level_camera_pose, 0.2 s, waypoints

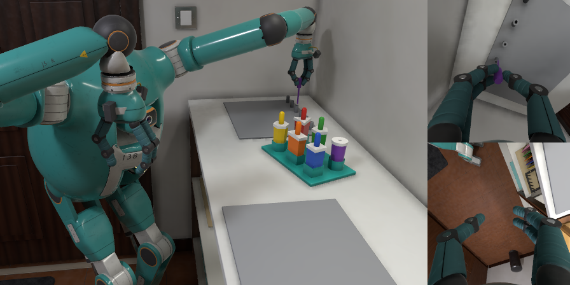R -164 365 662, 0 100 -1, 95 0 -30, 48, tips 0 -33 145, 12 32 147, -12 33 146. L 331 443 1450, 1 100 0, -86 1 -51, 7, tips 0 14 145, 12 -8 146, -12 -11 146. Base. Camera 1434, 0 44 90, 100 -1 0
R459591416500600499595500470048t500500500i500500500m500500500 L583611612501600500414501449007t500500500i500500500m500500500 B500500500

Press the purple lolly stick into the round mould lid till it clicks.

R459591415 L583605602501600500414500449000t500494498i500504498m500506498
